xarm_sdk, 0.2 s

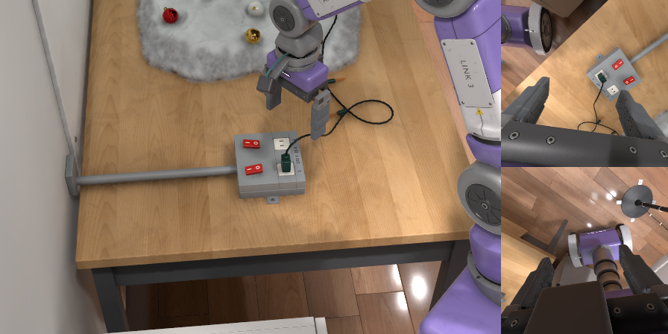R 423 74 308, 0 0 -100, 0 -100 0, 94. L 41 559 262, 0 0 -100, 10 100 0, 94. Camera -790 -58 1245, 51 45 -73, 64 -77 -1
right.set_servo_cartesian([423.0, 73.9, 307.9, -180.0, 0.0, 0.0])
right.set_gripper_position(850)
left.set_servo_cartesian([41.2, 559.1, 261.9, -179.9, 0.0, 174.5])
left.set_gripper_position(850)

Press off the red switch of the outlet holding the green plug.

right.set_servo_cartesian([423.0, 74.1, 308.0, -180.0, 0.0, 0.0])
left.set_servo_cartesian([47.5, 580.5, 232.9, -179.9, 0.0, 167.0])
left.set_gripper_position(488)
